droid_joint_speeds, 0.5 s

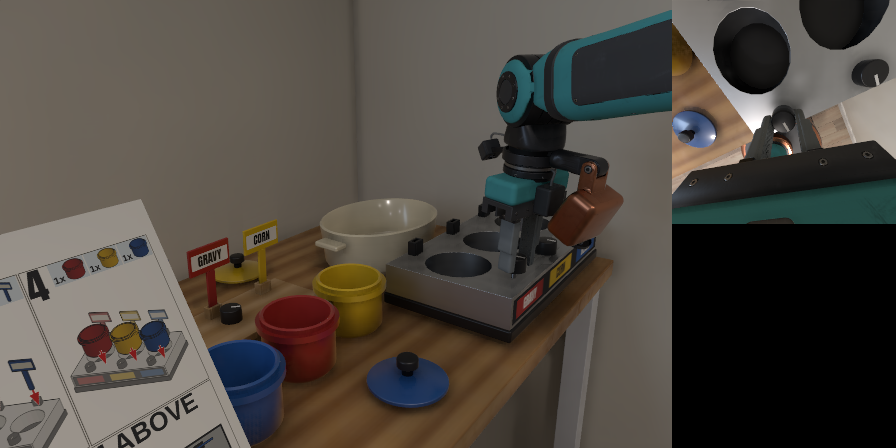R joints 63 -13 114 2 75 156, 280 -418 99, 6 -5 -100, -64 -77 0, 30. Camera 323 288 380, 27 -91 -31, -96 -27 -4

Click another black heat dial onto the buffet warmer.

[0.00, 0.01, 0.04, 0.00, -0.04, 0.00, 0.83]
